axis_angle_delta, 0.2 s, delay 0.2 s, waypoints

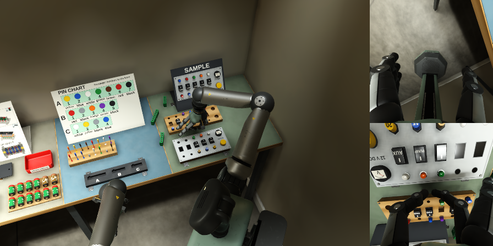R 344 -565 924, 3 3 -100, 76 65 4, 5, tips 0 -15 142, 23 100 132, 0 8 143, -23 98 133. L 484 22 947, 0 0 -100, 0 -100 0, 126, tips 0 76 145, 23 -74 147, 0 -74 147, -23 -74 147. Base. Camera 5 425 2385, 23 -55 -80, -93 -38 0

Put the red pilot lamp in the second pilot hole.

right position: 1.1 -10.0 -0.3; rotation: 0.24 -0.96 0.15 0.8; gripper: 2.1; thumb: 0.0 -0.5 0.1; index: 0.0 0.3 -0.2; middle: 0.0 1.0 0.3; ring: 0.0 0.4 -0.4
left position: 0.0 0.0 -0.1
base: 0.0 0.0 0.0
